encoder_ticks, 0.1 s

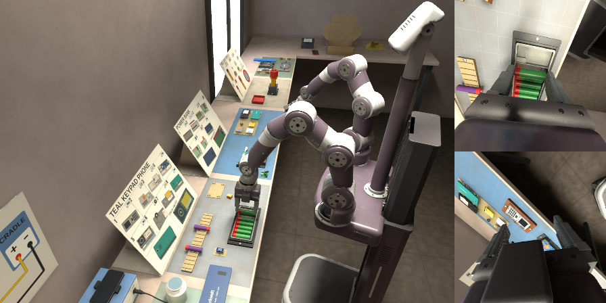R joints 29 -5 33 110 0 18 88, 402 -376 945, 35 -19 -91, -82 41 -40, 94. L joints 7 8 33 109 0 27 97, 385 229 856, 4 1 -100, -97 -24 -4, 64. Torso joints 622. Base. Camera -9 1114 1795, 39 -73 -56, -89 -46 -2
2376,1989,2426,3298,2051,2255,3045,94,2128,2144,2424,3288,2048,2359,3150,64,622,0,0,2048

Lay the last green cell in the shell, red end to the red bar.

2376,1990,2426,3298,2051,2255,3046,94,2128,2144,2431,3292,2049,2341,3149,54,622,0,0,2048
